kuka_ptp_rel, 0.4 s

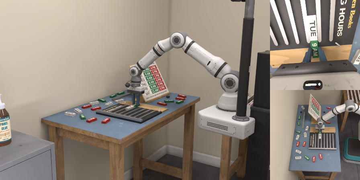R joints -14 51 82 -1 48 96, 675 149 33, 1 -1 -100, 99 15 0, 23. Torso joints 523. Base. Camera -816 1811 669, 65 -72 -24, -74 -67 0

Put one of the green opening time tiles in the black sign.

PTP_REL {A1 -2.93, A2 0.42, A3 -1.12, A4 0.76, A5 0.83, A6 2.51}
GRIP(0.0)
